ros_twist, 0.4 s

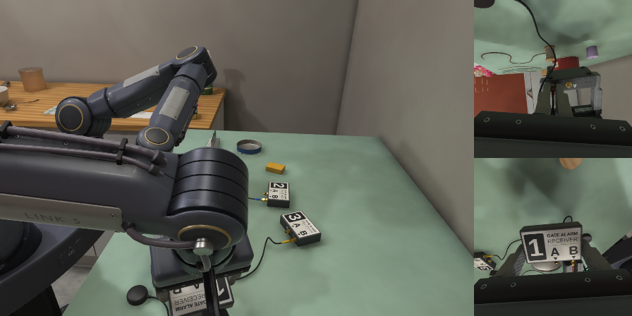R 525 -221 107, -20 35 -91, -87 -50 0, 84. L 483 -208 118, 45 -79 -41, 89 41 19, 8. Camera 640 -515 467, -18 87 -46, 98 21 1

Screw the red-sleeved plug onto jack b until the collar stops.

right_twist: {linear: {x: 0.000, y: 0.000, z: 0.000}, angular: {x: 0.00, y: 0.00, z: 0.00}}
right_gripper: {position: 0.072}
left_twist: {linear: {x: 0.001, y: 0.000, z: 0.000}, angular: {x: 0.89, y: -1.54, z: -0.78}}
left_gripper: {position: 0.000}
